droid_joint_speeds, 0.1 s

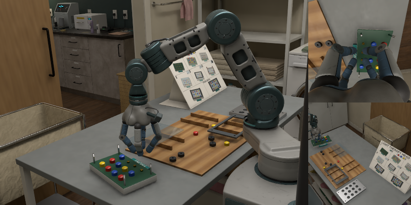R joints 43 -82 21 102 0 57 5, 483 133 100, 1 0 -100, 83 55 1, 30, tips 0 -25 157, 24 0 157, 0 25 157, -25 0 157. Torso joints 580. Base. Camera -275 959 634, 61 -73 -32, -78 -63 -5

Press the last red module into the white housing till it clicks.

[0.47, 0.11, -0.25, 0.36, -0.02, -0.15, -0.80, 0.80, 0.000, 0.000, 0.000, 0.000, 0.000, 0.000, 0.000, 0.000, 0.000, 0.000, 0.000, 0.000, 0.000, 0.000, 0.000, 0.00]
